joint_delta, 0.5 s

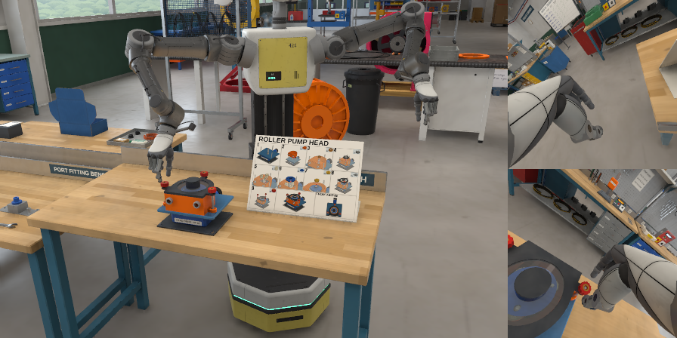R joints 61 91 -90 101 -132 43 -96, 540 -541 1036, 0 0 -100, 84 -54 0, 25, tips 14 22 134, 16 80 135, 6 47 80, -11 43 71. L joints 4 111 -36 131 39 -29 73, 486 476 1160, 0 -1 -100, -100 0 0, 24, tips 14 -23 134, 16 -79 135, 7 -47 80, -11 -44 72. Torso joints 919. Base. Camera 2111 -485 1638, -92 16 -35, 18 98 -2

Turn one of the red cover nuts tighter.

R478482496477478463499501t500500500i501499500m500500500r500500500 L499500499500498501502499t500500501i500500499m500500501r500500500 B500500500
